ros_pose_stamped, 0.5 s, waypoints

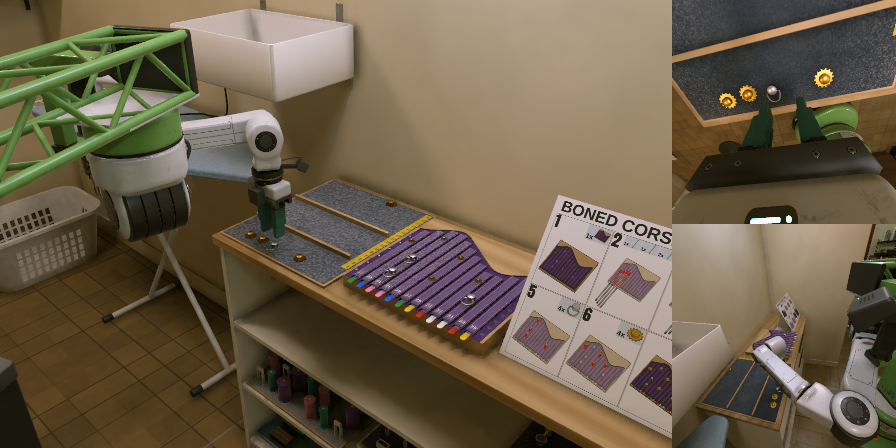R 718 0 69, 0 0 -100, -39 -92 0, 34. Base. Camera -361 -617 752, 81 34 -48, 38 -93 -3
pose: {position: {x: 0.7179, y: -0.0003, z: 0.0694}, orientation: {x: 0.980, y: -0.197, z: 0.000, w: 0.001}}
gripper: {position: 0.0344}
base: {forward: 0.0000, left: 0.0000, turn_left: 0.000}

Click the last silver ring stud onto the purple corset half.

pose: {position: {x: 0.7169, y: 0.0146, z: 0.0511}, orientation: {x: 0.981, y: -0.196, z: 0.003, w: -0.001}}
base: {forward: 0.0003, left: -0.0006, turn_left: 0.000}
